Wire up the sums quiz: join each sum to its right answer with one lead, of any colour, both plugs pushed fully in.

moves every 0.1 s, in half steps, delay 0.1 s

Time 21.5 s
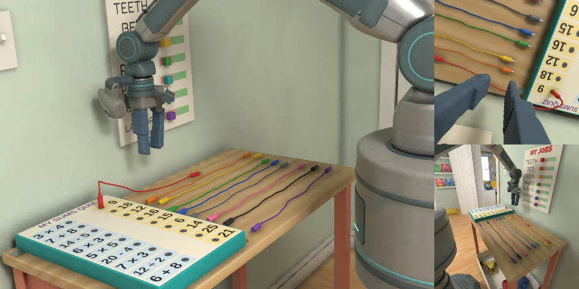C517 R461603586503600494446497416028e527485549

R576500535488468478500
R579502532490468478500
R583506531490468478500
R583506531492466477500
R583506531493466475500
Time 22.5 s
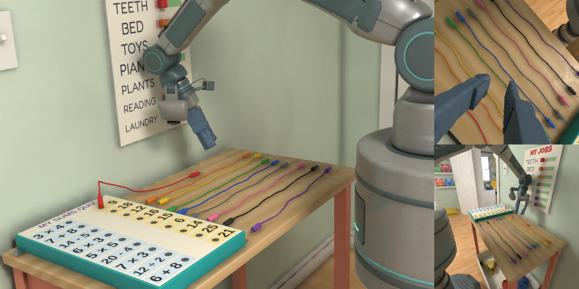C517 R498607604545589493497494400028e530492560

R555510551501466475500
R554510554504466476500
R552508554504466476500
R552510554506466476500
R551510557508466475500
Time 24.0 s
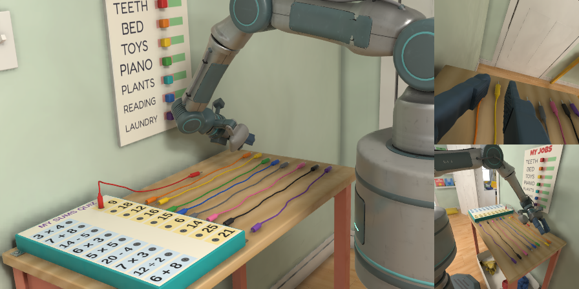C517 R525619656565545561572490431028e530517572

R498532538511484493500
R497526526506490498500
R497512513
hold
hold
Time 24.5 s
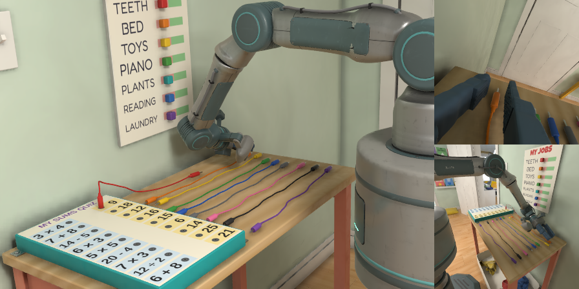C517 R524626664560539570578490438028e530527575

R501498498500500500500
hold
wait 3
R501496496
hold
hold
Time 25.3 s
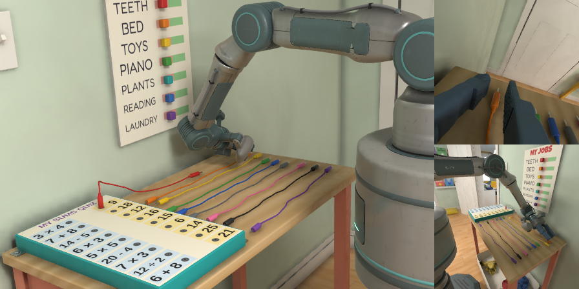C517 R524626664560539570578490438028e530527575

R501496498
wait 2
R500500500500498500490
R499506502
R501514504
R503518503
R504516501
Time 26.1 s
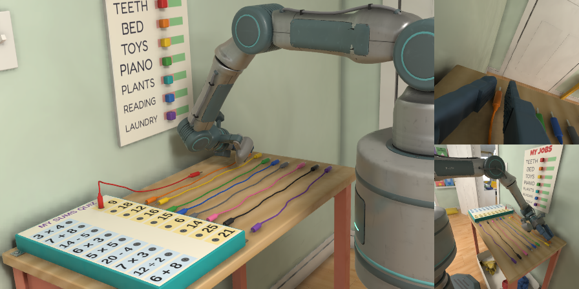C517 R524627664559539570579490439018e530529575

R502512499
hold
hold
hold
R501498498500498500482
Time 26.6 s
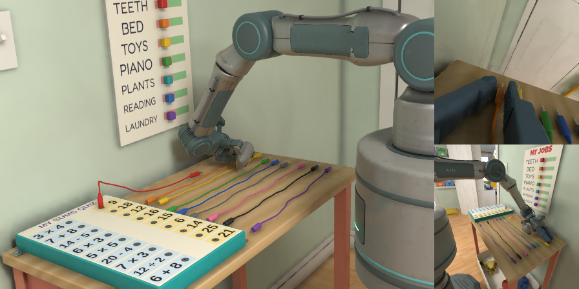C517 R524630665559539570579490439018e530532575

hold
hold
hold
hold
hold
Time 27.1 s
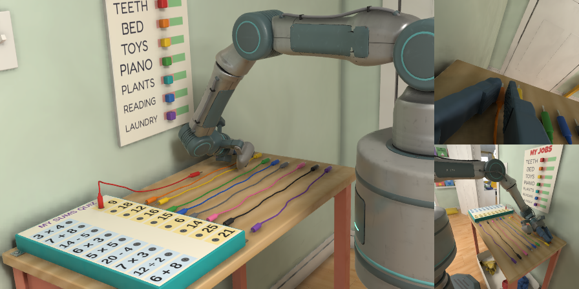C517 R524631665559539571579490440010e530532575

hold
R508474492497502503500
R515450486494506508500
R518432483488514516500
R519434480481522520500
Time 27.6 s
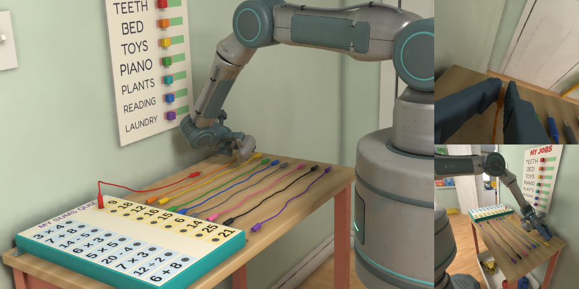C517 R526625663559543568578491438010e531525575

R518436481479526522500
R518440481480528524500
R514444482482530526500
R508444485484530525500
R501444489486528525500
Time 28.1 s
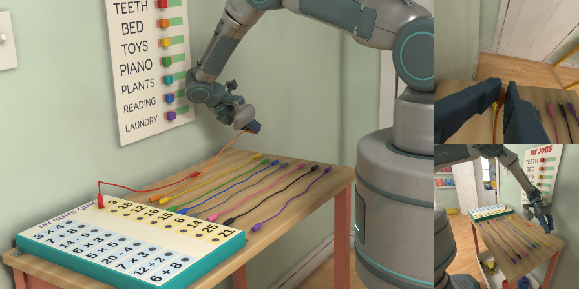C517 R530610659561565545563494423010e538506576

R498444492486528526500
R494444493487528528500
R496444493489528528500
R495444491491528527500
R497442488491528527500
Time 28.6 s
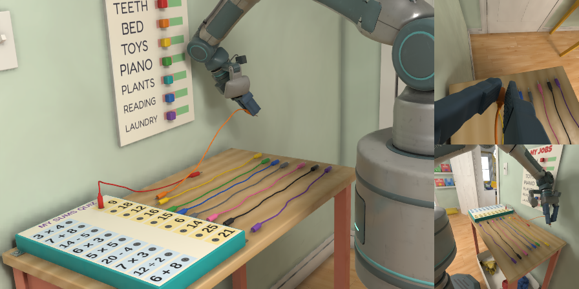C517 R529596657552582523543498410010e545495577

R498444484491526529500
R498444484493526529500
R499444482495528528500
R499444480495528528500
R498444478496528530500
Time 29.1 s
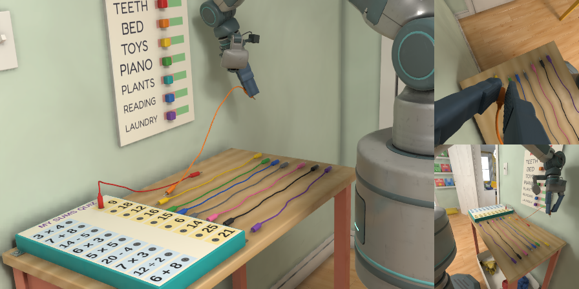C517 R528581653531595506518500402010e556482576

R500444477496526530500
R499446475496526530500
R499446473498528530500
R499444473500528529500
R501444473502526531500
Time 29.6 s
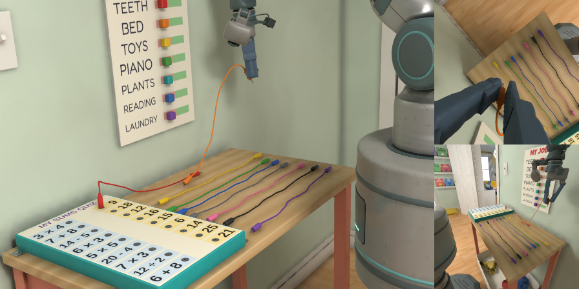C517 R527569648508600499496500400010e564471571

R501444473504526530500
R498444469503528528500
R494442462505530526500
R487444454504532522500
R479454439504536514500
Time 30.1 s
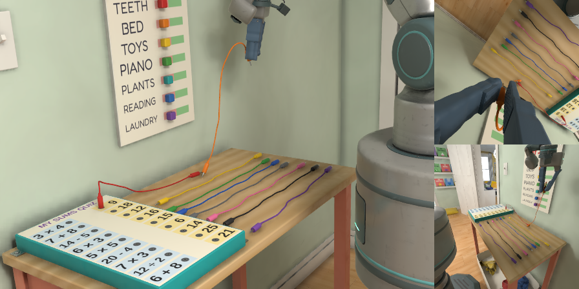C517 R526555641484599505471500404010e575456560

R468468430502538506500
R457490427501538502500
R454508432498536501500
R454522438499534502500
R453526442499534502500
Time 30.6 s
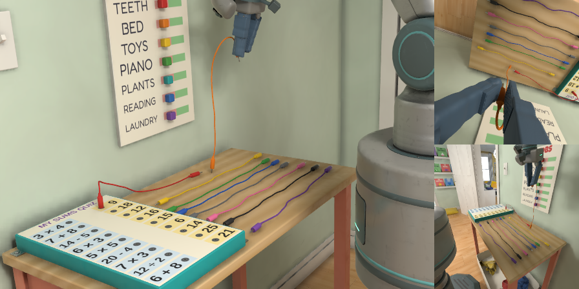C517 R516552624482598512441499419010e576447545

R454526444501532502500
R455528448501532502500
R456528452501532502500
R456530454501530502500
R457530456501530502500
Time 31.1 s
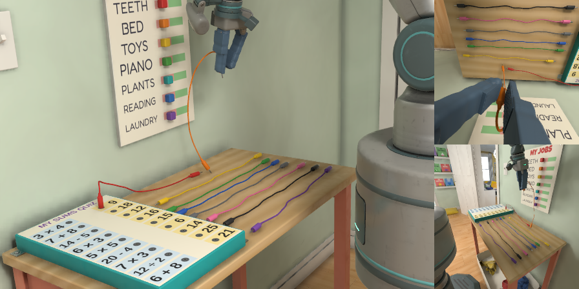C517 R504560611485597517420499440010e570447540

R457530458501530502500
R458528460501530502500
R457530458501530502500
R457528458501530502500
R457530458501530502500
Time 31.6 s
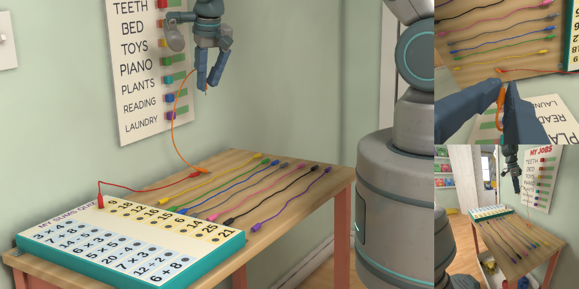C517 R492569600489597521407498463010e561450538

R455530456501530502500
R452532455500532500500
R452534453500534500500
R452536453501534502500
R449536450501536502500
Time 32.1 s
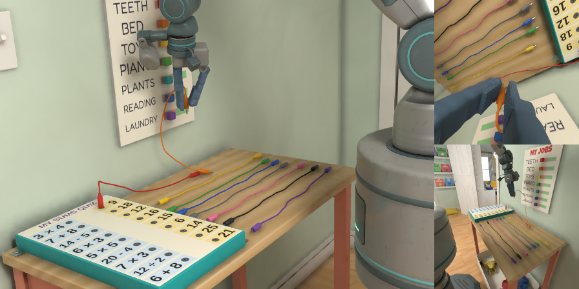C517 R480578589496597524400498491010e550455536

R445538449501538502500
R444540447501538502500
R445540449502538501500
R447538450506538500500
R448538452508538500500
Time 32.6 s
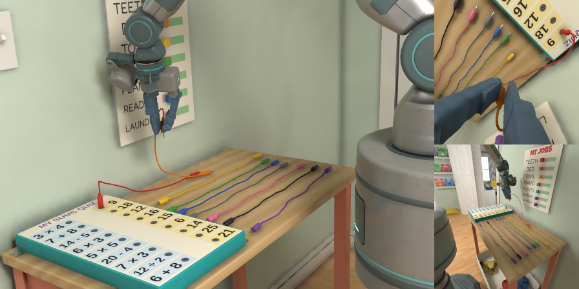C517 R466588577504597525403497524010e535465532

R448540452510538497500
R450540452512538497500
R450542453511538495500
R450542452509536495500
R445550444509530495500
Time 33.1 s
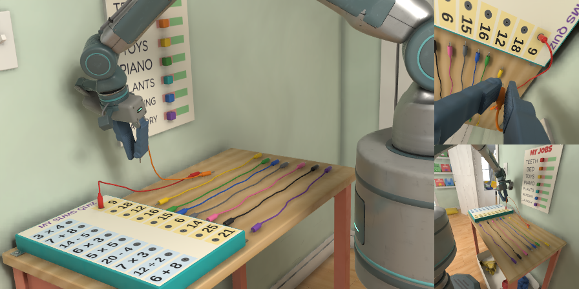C517 R452599565517594531417497555010e520482526

R444558439507522496500
R451558443506512498500
R463550454
R477538469501500502500
R486528479
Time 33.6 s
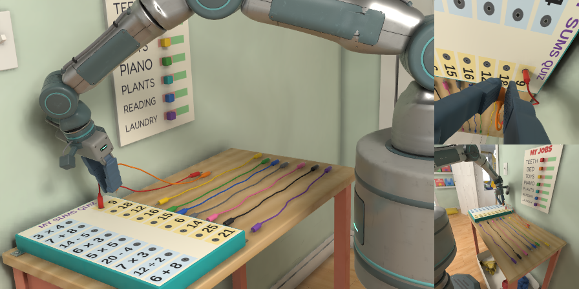C517 R440614551524591533425495566010e507504518

R494514491
hold
hold
hold
hold
hold
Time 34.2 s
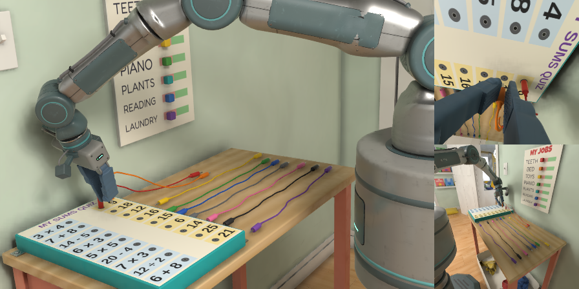C517 R438617549523592533425495566010e505509517

R502498501
R503498503
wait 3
R502508499499500498500
R502518501498500499500
R502520501
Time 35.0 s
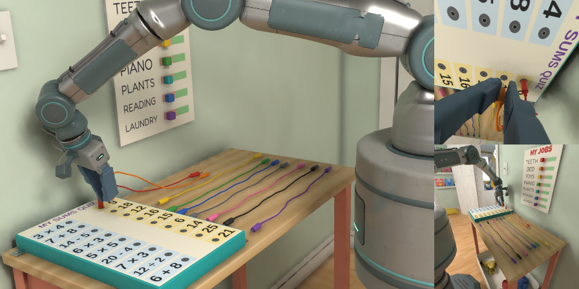C517 R438617550523592533425496566010e505509517

R502512501
R502510499
R502512499
R502508499
R502502499500500500500
